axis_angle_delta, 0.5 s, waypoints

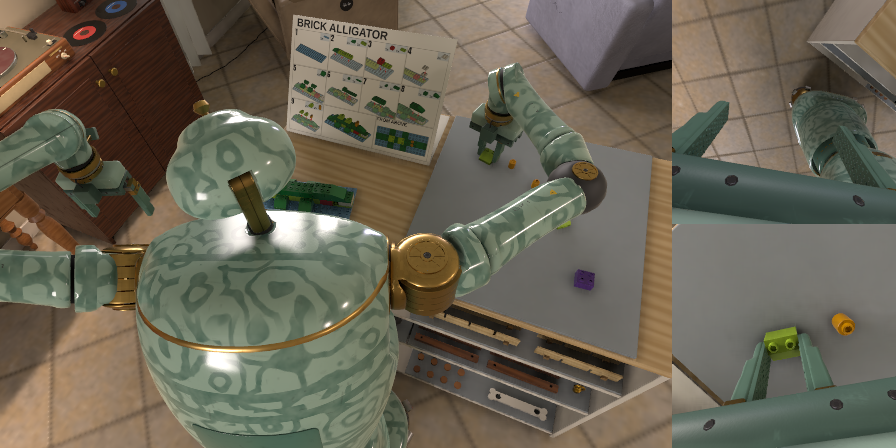R 607 -442 30, 1 0 -100, -64 -77 -1, 30. L 335 353 197, 0 0 -100, 0 -100 0, 110. Base. Camera -162 -183 857, 56 11 -82, 5 -99 -11

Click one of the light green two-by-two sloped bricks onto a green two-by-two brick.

right position: -1.6 4.1 6.4; rotation: 0.00 -0.02 -1.00 7.1; gripper: 0.0
left position: 0.0 0.0 0.0
base: 0.0 0.0 0.0
